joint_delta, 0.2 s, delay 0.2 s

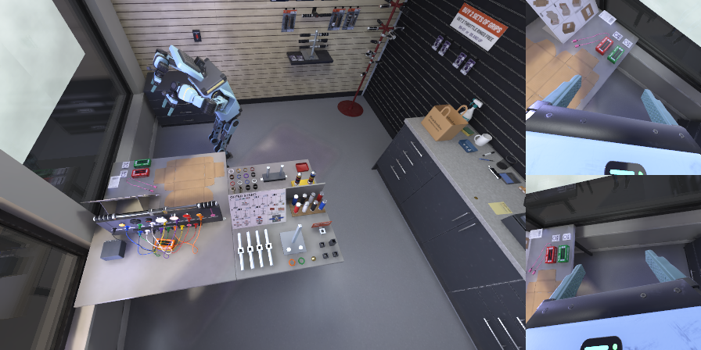R joints 141 39 -88 117 -99 102 -88, 478 -183 477, 63 -20 -75, -31 -95 -1, 108. L joints 150 43 -99 118 -94 83 -105, 490 174 478, 66 1 -75, 1 -100 0, 108. Torso joints 466. Base. Camera 696 1746 1642, -35 -45 -82, -82 57 3

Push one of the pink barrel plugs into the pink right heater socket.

R501500501502501501502500 L501501500502501501501500 B620469551
